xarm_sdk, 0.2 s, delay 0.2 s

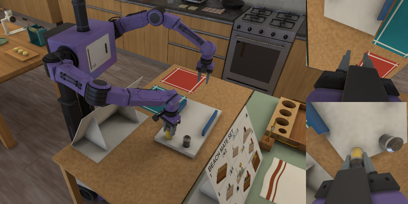R 585 -105 870, -1 0 -100, 92 -38 -1, 37. L 638 311 952, 0 0 -100, -100 -4 0, 40. Base. Camera 862 -918 1724, -33 72 -61, 91 42 0
right.set_servo_cartesian([584.7, -105.4, 870.3, -179.6, 0.1, 67.5])
right.set_gripper_position(337)
left.set_servo_cartesian([638.5, 311.2, 952.1, 179.9, 0.2, -87.8])
left.set_gripper_position(358)
base.move(0.0, 0.0, 0.0)

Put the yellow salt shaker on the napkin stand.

right.set_servo_cartesian([584.7, -105.4, 857.8, -179.6, 0.0, 67.5])
right.set_gripper_position(247)
left.set_servo_cartesian([638.4, 311.1, 952.1, 179.8, 0.2, -87.8])
base.move(0.1, 0.0, 0.0)
